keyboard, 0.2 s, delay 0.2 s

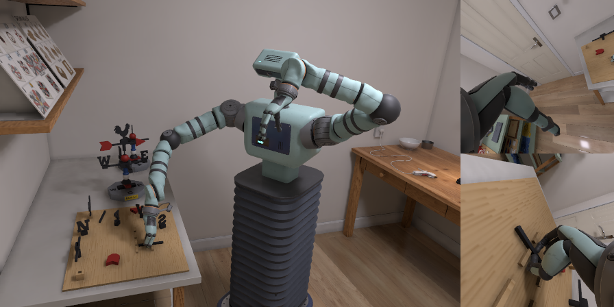R -285 800 1142, -30 95 -8, 27 0 -96, 1, tips 15 27 90, 16 44 91, 5 37 55. L 135 306 1034, 0 100 0, 62 0 78, 81, tips 13 10 103, 18 -89 104, 3 -90 105. Base. Camera 807, 1 34 94, 100 -4 0

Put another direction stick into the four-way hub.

R> a1 r25 w2 x1 thumb 0 -1 1 middle 0 1 -1
